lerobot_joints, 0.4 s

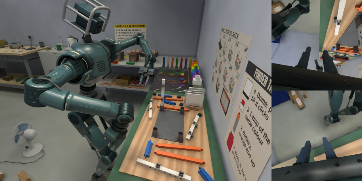R joints 109 75 -126 97 -69 96 29, 322 -413 145, -48 16 -86, 21 98 6, 33. L joints 110 56 -125 121 -45 41 -68, 354 99 194, -13 -69 -71, 98 -19 0, 33. Torso joints 422. Base. Camera 592 -873 645, -26 86 -45, 96 28 -3
{"right_j1.pos": 109.2, "right_j2.pos": 74.6, "right_j3.pos": -126.4, "right_j4.pos": 96.6, "right_j5.pos": -68.7, "right_j6.pos": 96.1, "right_j7.pos": 28.9, "right_grip.pos": 30, "left_j1.pos": 110.2, "left_j2.pos": 56.4, "left_j3.pos": -125.3, "left_j4.pos": 120.6, "left_j5.pos": -44.8, "left_j6.pos": 40.6, "left_j7.pos": -67.6, "left_grip.pos": 30, "t1.pos": 421.6, "forward.pos": 0.0, "left.pos": 0.0, "turn_left.pos": 0.0}

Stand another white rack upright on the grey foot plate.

{"right_j1.pos": 109.2, "right_j2.pos": 74.5, "right_j3.pos": -126.4, "right_j4.pos": 96.5, "right_j5.pos": -68.7, "right_j6.pos": 96.0, "right_j7.pos": 28.9, "right_grip.pos": 30, "left_j1.pos": 110.1, "left_j2.pos": 56.3, "left_j3.pos": -125.2, "left_j4.pos": 120.4, "left_j5.pos": -44.7, "left_j6.pos": 40.7, "left_j7.pos": -67.7, "left_grip.pos": 30, "t1.pos": 421.6, "forward.pos": 15.9, "left.pos": -40.4, "turn_left.pos": 11.5}
